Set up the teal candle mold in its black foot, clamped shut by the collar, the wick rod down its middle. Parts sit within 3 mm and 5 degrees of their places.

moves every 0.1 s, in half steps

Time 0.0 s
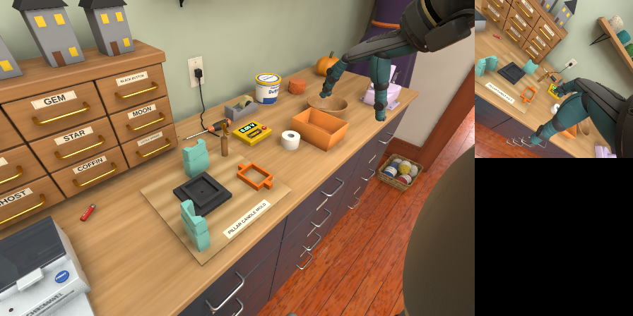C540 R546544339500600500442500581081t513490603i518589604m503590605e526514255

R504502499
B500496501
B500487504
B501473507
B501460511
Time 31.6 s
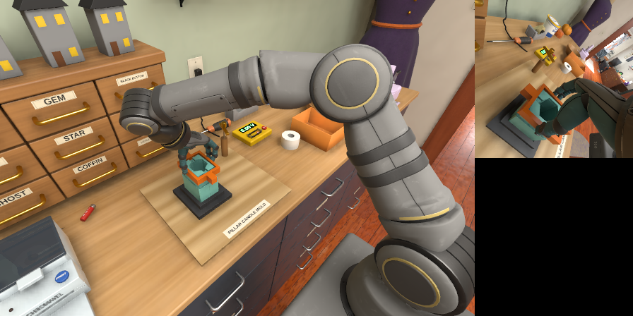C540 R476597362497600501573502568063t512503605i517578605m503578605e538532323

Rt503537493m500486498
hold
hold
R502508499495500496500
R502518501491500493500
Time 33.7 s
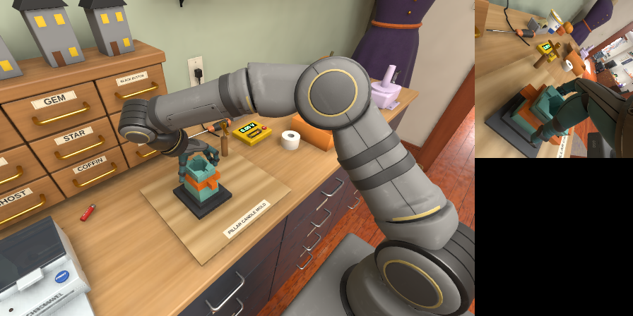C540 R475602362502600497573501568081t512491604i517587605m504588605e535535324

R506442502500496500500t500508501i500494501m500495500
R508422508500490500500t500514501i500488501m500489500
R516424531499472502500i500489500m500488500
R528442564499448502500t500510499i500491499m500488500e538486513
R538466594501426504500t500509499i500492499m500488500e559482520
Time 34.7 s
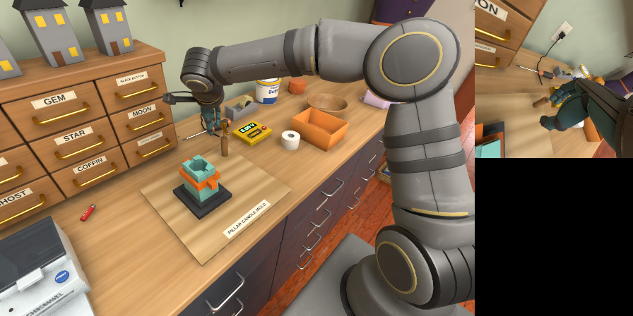C540 R485587390501600498504502600032t513520604i517563605m504566605e557525324

R541502600503418505500t500499500i500499500m500499500
R533510577503436505500t501513497i500491498m500497499
R523512550503458503500t500499500i500499500m500499500
Rt500505500i500496500m500496500
R509504507t499493501i501504501m500500501
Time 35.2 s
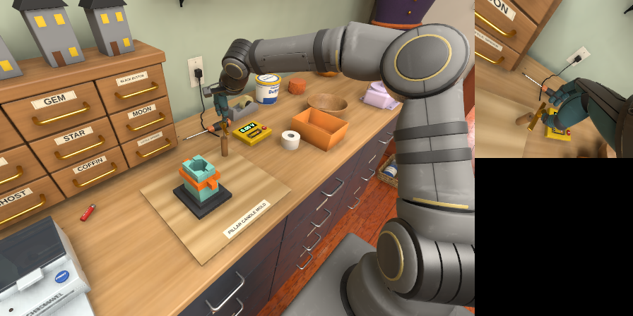C540 R490588405500600500463500593026t513522604i517559605m504562605e566529331

Rt500495501
R505500497m500501500
hold
R503502497t500501500i500498500m500498500
R503512497t500505500m500498500
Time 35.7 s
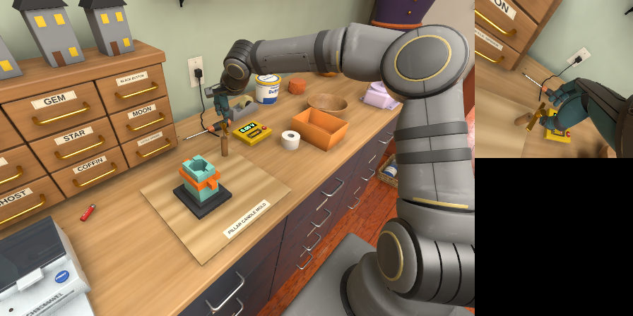C540 R490588406500600500462500593030t513518604i518561605m504561605e567529331

R503526497t500503500
R505534497499498502500t500505500i500496500m500495500
R505536495t500504500i500496500m500495500
R505526495t500504500i500496500m500495500
Rt500504500i500496500m500495500
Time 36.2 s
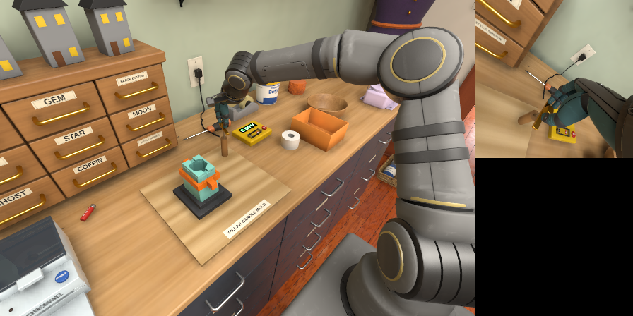C540 R490594406500600500461500592018t513524604i518555605m504555605e566530332

R503504497500500500500t500504500i500496500m500495500
Rt500504500i500496500m500495500
Rt500504500i500495500m500495500
Rt499504500i500495500m500494500
Rt499500500i500495500m500500499
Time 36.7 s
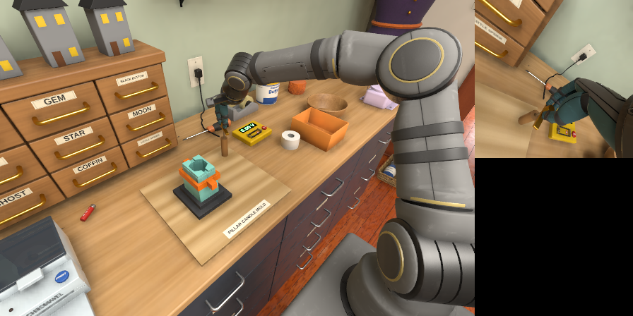C540 R490595406500600500461500592010t513527605i518550606m504549606e566530332

Rt500504499i499499500m500499499
Rt501509497i499497498m500498498
Rt501512496i499496497m500496498
Rt501509497i500496498m500497499
Ri500495499m500496499
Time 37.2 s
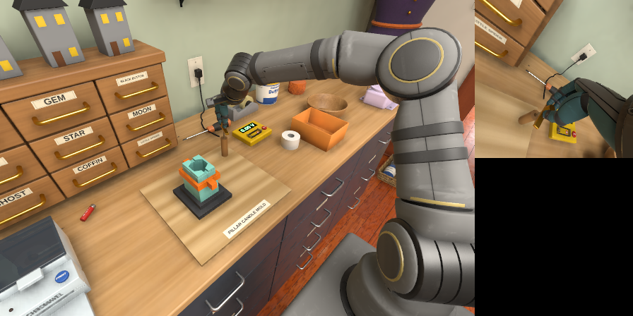C540 R490595406500600500461500592009t513529604i518550605m503550606e566530332

hold
hold
R505474497e490522522
R505448497e491516518
R505412497e490512512
R505388495e485508508
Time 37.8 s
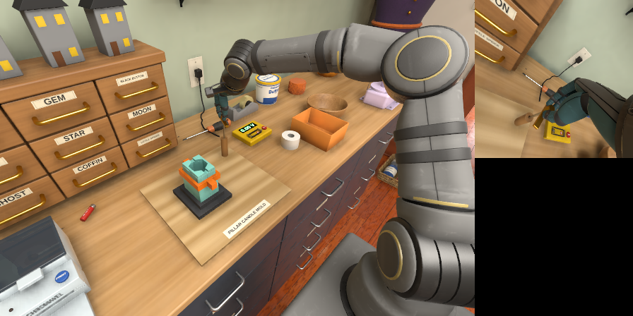C540 R490586406500600500461500592009t513528604i518550606m503549606e567529331

R505372489t500509497i499494498
R503368482499496502500t500510497m500495498
R497374460499492502500t500511497i499493497
R488384437500486500500
R478408407500480500500
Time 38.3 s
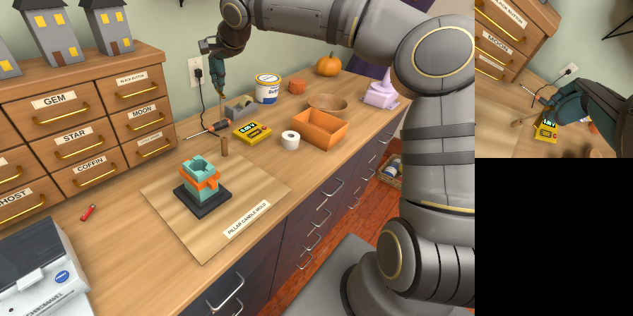C540 R489563401500600500458500591008t513528604i517549605m503549606e566526326

R472432384500474500500e494486478
R466458368498470499500e501486475
R466476360498468499500e503486474
R466494360498468499500e503488476
R469512365498468501500e505492483
